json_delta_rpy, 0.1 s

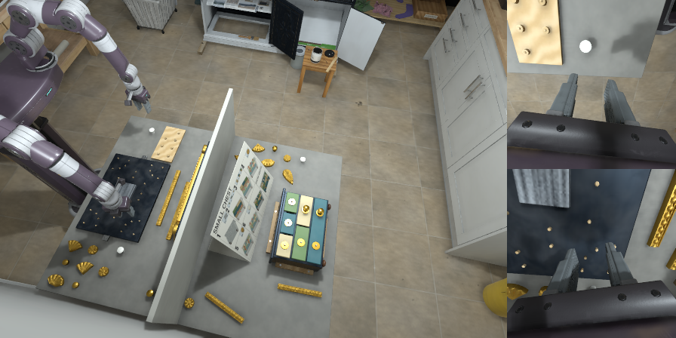R 549 -254 78, 1 0 -100, 95 32 1, 42. L 420 253 152, 0 -1 -100, -99 10 0, 41. Base. Camera 1158 -544 1255, -10 48 -87, 97 25 3

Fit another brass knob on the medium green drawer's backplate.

{"right": {"position": {"x": 0.8, "y": -0.4, "z": -0.6}}, "left": {"position": {"x": 0.9, "y": -0.4, "z": -0.3}}, "base": {"forward": 18.5, "left": -16.4, "turn_left": -0.3}}
